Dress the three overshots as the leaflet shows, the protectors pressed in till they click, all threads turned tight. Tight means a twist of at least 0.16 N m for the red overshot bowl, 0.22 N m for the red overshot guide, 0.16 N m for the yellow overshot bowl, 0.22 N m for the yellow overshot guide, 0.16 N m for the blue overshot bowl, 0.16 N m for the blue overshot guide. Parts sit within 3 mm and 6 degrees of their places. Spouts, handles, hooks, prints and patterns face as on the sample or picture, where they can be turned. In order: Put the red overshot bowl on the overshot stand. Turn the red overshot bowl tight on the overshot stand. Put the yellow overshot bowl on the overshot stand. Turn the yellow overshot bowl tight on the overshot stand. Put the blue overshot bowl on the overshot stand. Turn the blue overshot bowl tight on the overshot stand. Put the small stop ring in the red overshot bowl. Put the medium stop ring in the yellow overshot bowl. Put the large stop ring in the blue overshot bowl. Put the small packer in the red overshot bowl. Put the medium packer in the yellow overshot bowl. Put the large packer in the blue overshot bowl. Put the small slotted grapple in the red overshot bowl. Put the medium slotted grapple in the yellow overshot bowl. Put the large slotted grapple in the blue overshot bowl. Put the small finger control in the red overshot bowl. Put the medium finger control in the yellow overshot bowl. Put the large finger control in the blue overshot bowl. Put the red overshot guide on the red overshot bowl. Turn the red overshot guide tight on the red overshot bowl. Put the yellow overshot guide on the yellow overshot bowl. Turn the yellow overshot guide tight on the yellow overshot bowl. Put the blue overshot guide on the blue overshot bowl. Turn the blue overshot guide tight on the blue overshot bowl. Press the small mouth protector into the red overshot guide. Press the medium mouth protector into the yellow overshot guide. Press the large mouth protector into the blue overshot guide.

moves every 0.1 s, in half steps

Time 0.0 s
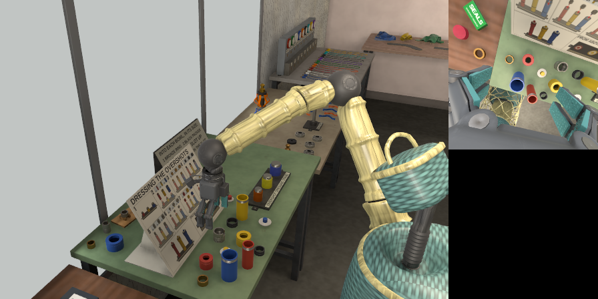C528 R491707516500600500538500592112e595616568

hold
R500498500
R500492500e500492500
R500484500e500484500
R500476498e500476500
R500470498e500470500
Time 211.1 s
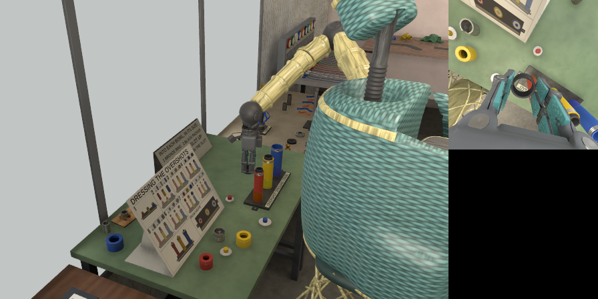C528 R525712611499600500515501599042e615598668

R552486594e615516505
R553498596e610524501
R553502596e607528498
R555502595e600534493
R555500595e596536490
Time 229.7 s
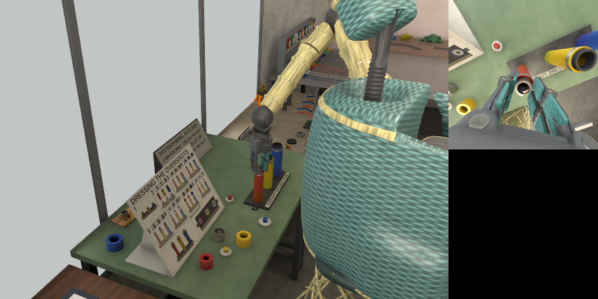C528 R536721619500600504591498542038e611580662

hold
R498496500
R498480500
R494464501500496500517
R471454508500484498500e502478489
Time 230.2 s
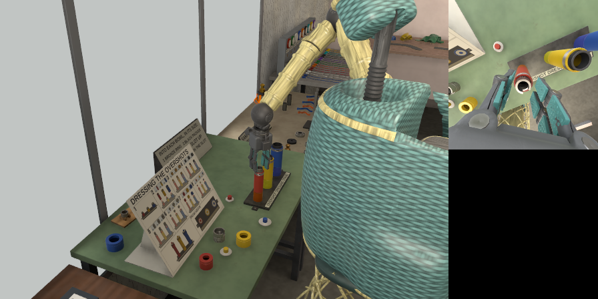C528 R536717619500600504590498543050e613578661

R442456517500470498500e484484491
R416480528500456498500e454500494
R405508534497444496500e433518501
R403530535497438496500e423534504
R407540534498436500500e425544504
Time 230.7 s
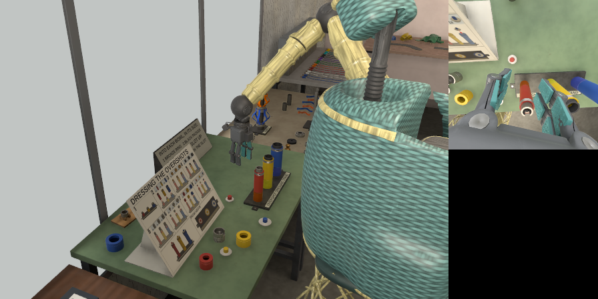C528 R514714627501600503564497577055e600580660

R410546531498436500500e430552505
R412548531498436500500e432556505
R412552531498436500500e431560503
R412554531498438500500e433562501
R412554531500438502500e436564498
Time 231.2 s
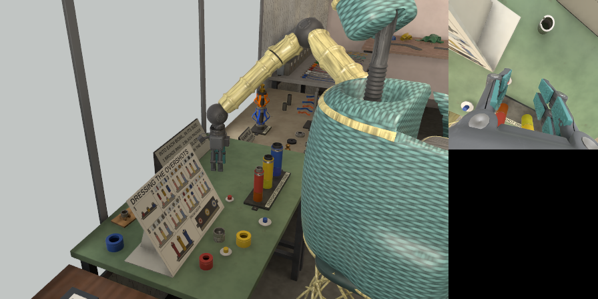C528 R490728635501600500510499599056e581595661

R412554531500438502500e438568495
R414554531500450502500e437570492
R415552533500464502500e437568488
R418548530500482502500e440560483
R428544526500494502500e443552480
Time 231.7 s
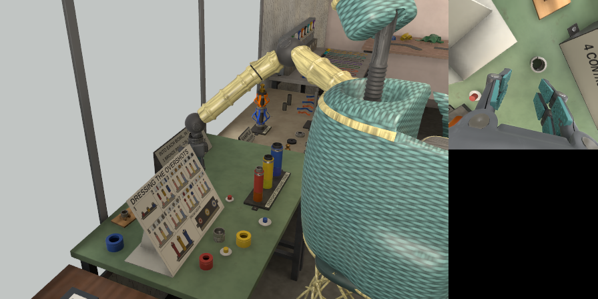C528 R467741643501600500471501596056e564613658

R449534520e458538484
R468520512e476526490
R485508505
hold
hold
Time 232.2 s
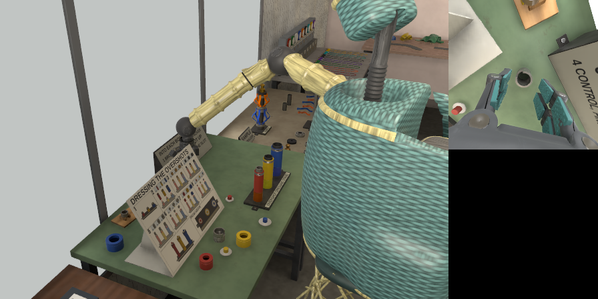C528 R459746646500600500471500596056e557619655

hold
hold
hold
R502500502
hold
hold
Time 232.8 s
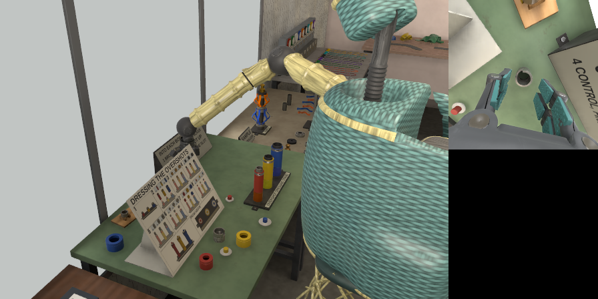C528 R459746646500600500471500596056e558619655

hold
R493508497
R491516496
R491526496
R495532497
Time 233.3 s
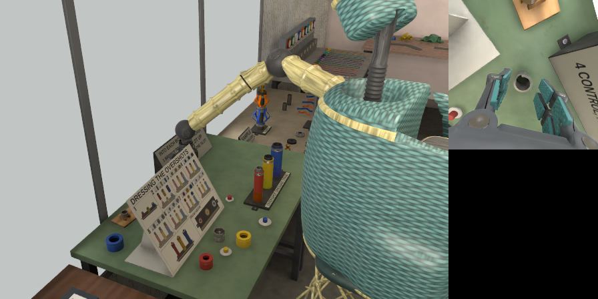C528 R457751645500600500471500596055e555621654

R498528498
R498518498
R500508498
hold
hold
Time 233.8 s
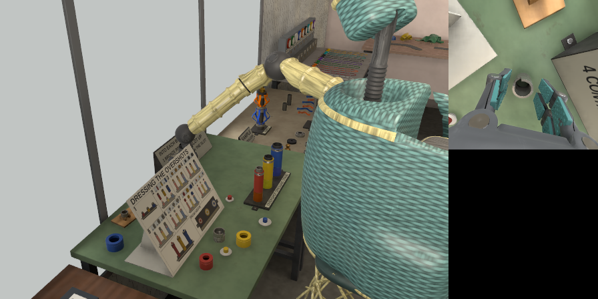C528 R457754645500600500471500596056e554624654

R500498500500500500474
hold
hold
hold
hold
hold
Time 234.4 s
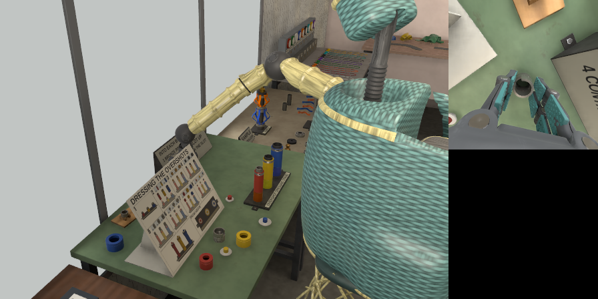C528 R457754645500600500471500596035e554624654

R502482498500500500493
R506462499500498500504e516476507
R522436500500490500500e534460516
R545422500500482500500e555446524
R571426499500470500500e575442531
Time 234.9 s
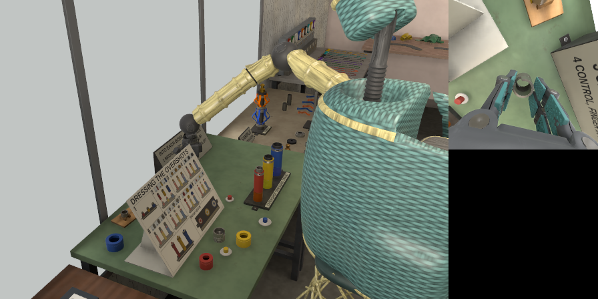C528 R464740645499600500462499592035e561615657

R587440498500458498500e586452533
R596448500500452498500e594460533
R596450500498452498500e597464530
R596450500498450498500e599466526
R595450498500450498500e600470522
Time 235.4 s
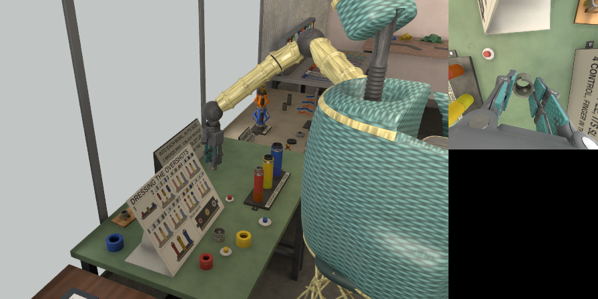C528 R489727646499600500426499567035e586604665

R597448498500450498500e605474519
R596448500500450498500e607478514
R596450500500450498500e612482511
R596450500500450498500e613488507
R597452498500450498500e615494503
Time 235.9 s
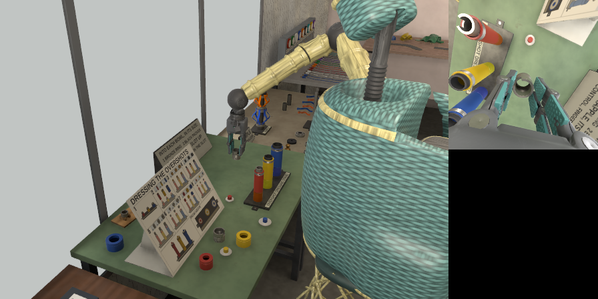C528 R515713646499600500404499527035e616598669

R599456497500450498500e620504500
R604466499500450498500
R604476501500452498500
R600488499500460498500
R587498498500468498500e601542487
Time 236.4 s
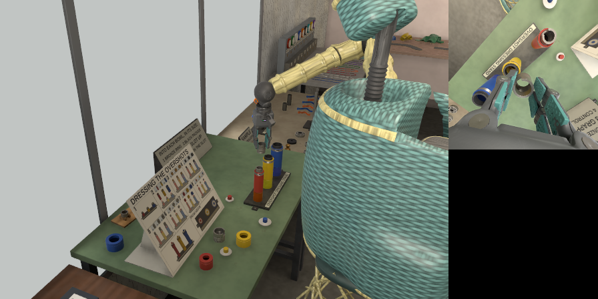C528 R542706646499600500401499486035e649603667

R559510499500480498500
R529518501500492498500
R508514499
hold
R502498498
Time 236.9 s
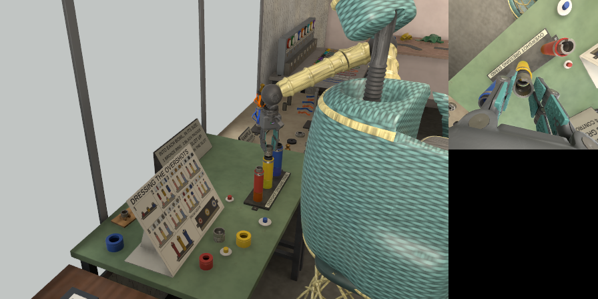C528 R547709646500600500402500480035e658608666

hold
hold
R498502500500502500500
R498506500500506500500
R500508498
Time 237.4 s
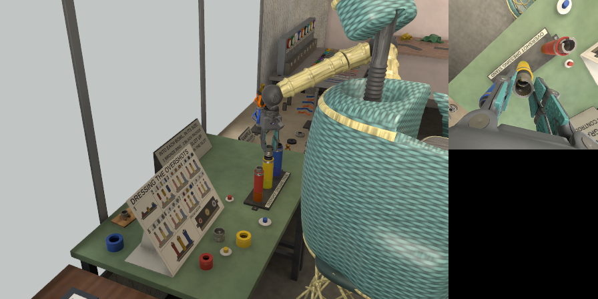C528 R548710646500600500402500482035e659608666

R500508498
R500508498
R500510498
R500510498
R500514498
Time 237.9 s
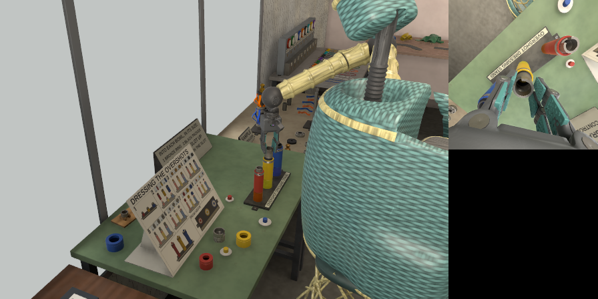C528 R548712646500600500402500482035e658608666

R500516498
R500518498
R500518498
R502516498
R502516498
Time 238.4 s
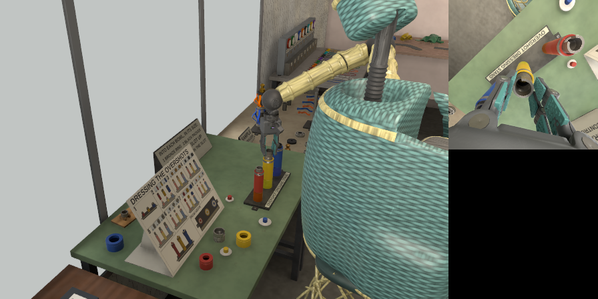C528 R548715646499600500402499482035e656608666

R500516498
R500518498
R500518498
R500516498
R500516498e496508503
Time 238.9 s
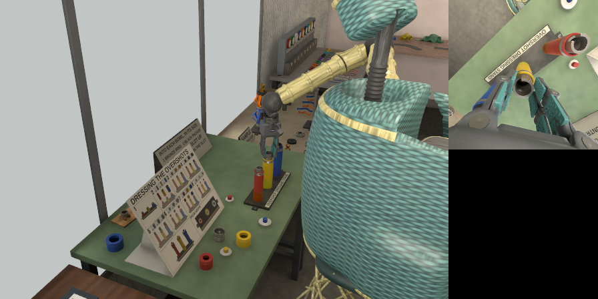C528 R548718646500600500402500483035e655609667

R500518498e494510503
R500518498
R500516498
R500516498
hold
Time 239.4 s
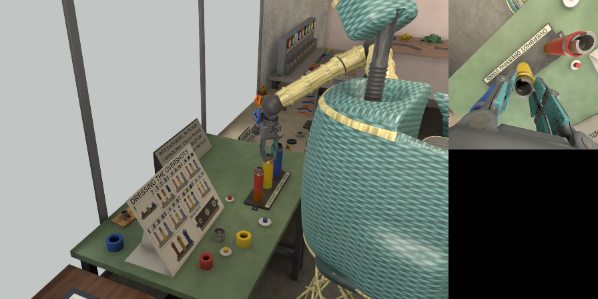C528 R548721646500600500402500482035e654610667

hold
hold
R500502498
R500500498500500500511
hold
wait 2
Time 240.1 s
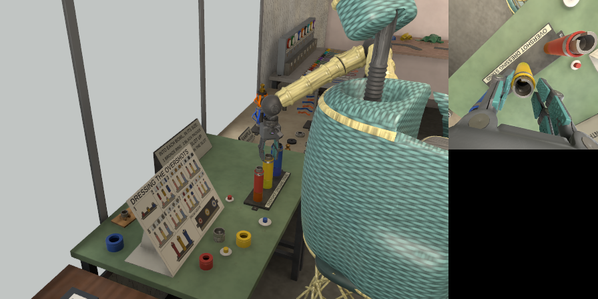C528 R548721646500600500402500482046e654610667

R500496500
R500482500
R497464494500500500517
R484452470500498500500
R467450445500494500500e466470502
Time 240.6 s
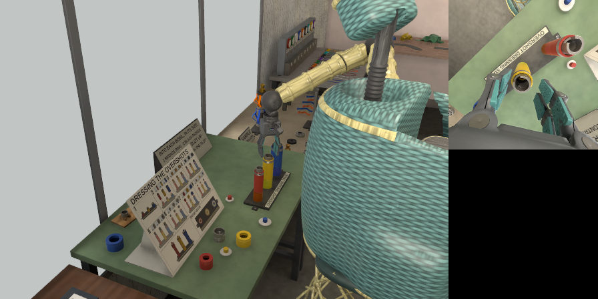C528 R547715644499600500402499482064e654607667

R453468425500488498500e430464507
R445490413500482498500e402462508
R442502407500480500500e389464507
R444504407500480500500e387470503
R444504409500480500500e382476498
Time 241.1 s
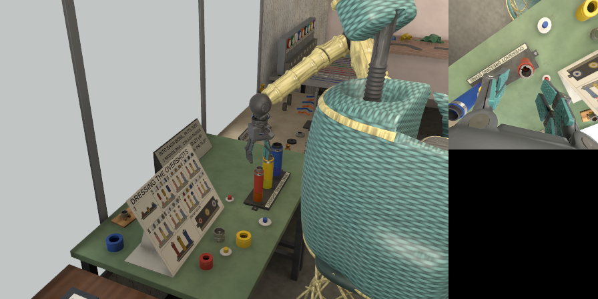C528 R533711622501600500406501467063e629598668

R444508409498478502500e382482492
R444516409498478502500e382488488
R444526411498480502500e379498484
R447538416498480500500e376510481
R450548418498478500500e378520478
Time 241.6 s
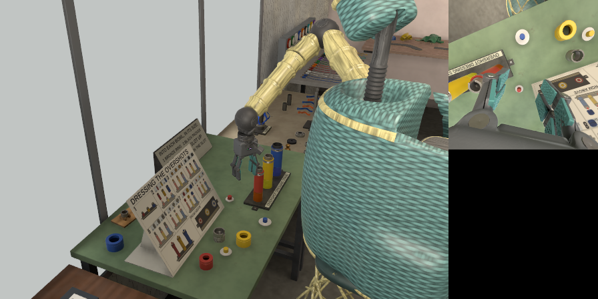C528 R519717598501600500414501450063e596595665

R451554422500478502500e381530476
R451558422500480502500e385536471
R453558423498480502500e389538464
R453558423498480500500e393542461
R453558423500478500500e396546459
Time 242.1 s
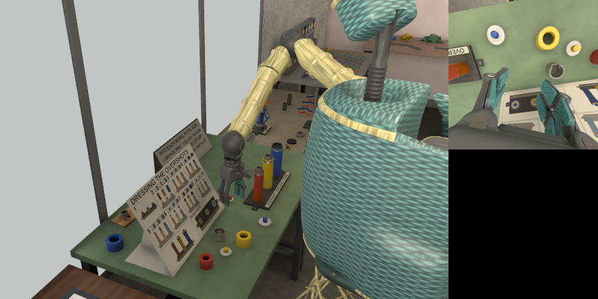C528 R506732577501600500425501434063e564604656

R453558425500480502500e402548454
R456554429498484502500e414546453
R461548436498488502500e426544455
R471536455e449534467
R483520473500496502500e472518483
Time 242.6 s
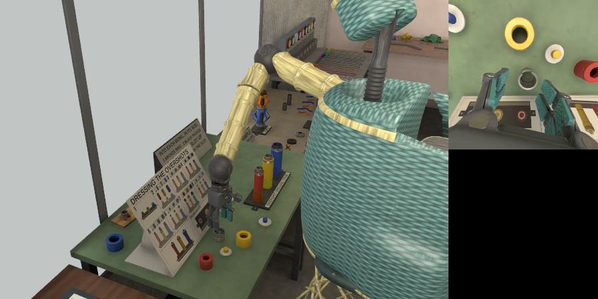C528 R496745559500600500435500424063e542615644

R491508487
hold
hold
hold
R502516500
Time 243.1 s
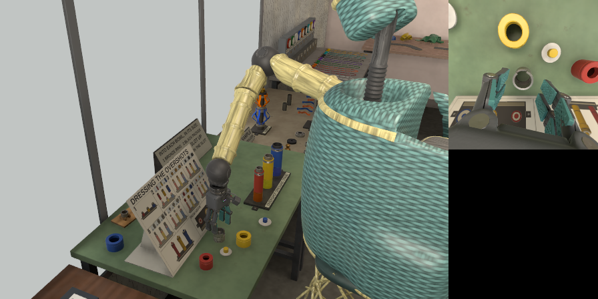C528 R495747558500600500435500424063e540616643

R504532499
R504538499e494532499
R502532500
R502518500
hold
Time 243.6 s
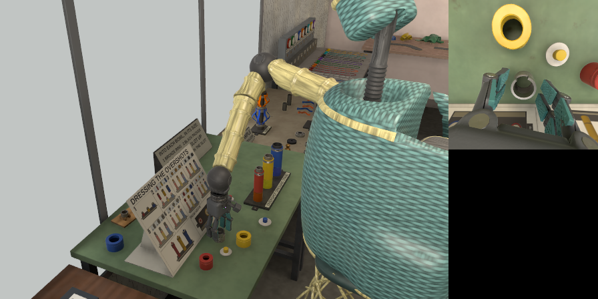C528 R495754558500600500435500424063e539622642

R500500498
R500500498500500500474
hold
hold
hold
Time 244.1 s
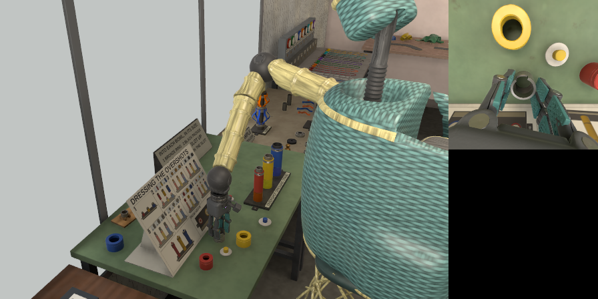C528 R495754557500600500435500424043e539622642

hold
hold
R500482500500500500493
R503462504500500500504
R509436517500502500500e532454518
R521420535e555440532
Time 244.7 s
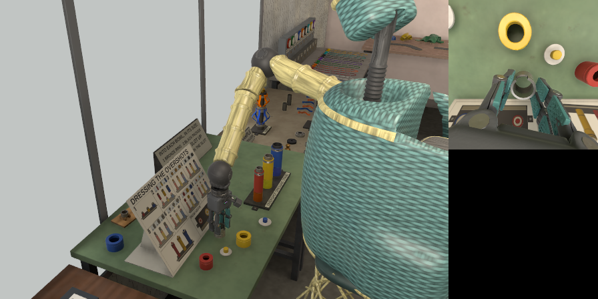C528 R496747559500600500435500424043e542616644

R533420557e578436544
R540432572500502498500e588444546
R543440577500504498500e599450548
R543442577e602452544
R545440577500502500500e607454539
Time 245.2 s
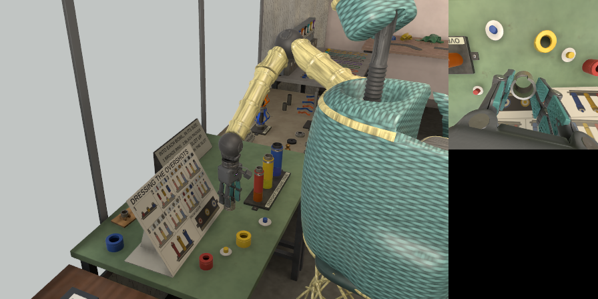C528 R506728577500600500433499425043e566601656

R543440577502504500500e611458536
R544440579502504498500e612464530
R543442577500504498500e615470525
R545442577e620474522
R546446581502504498500e619482518
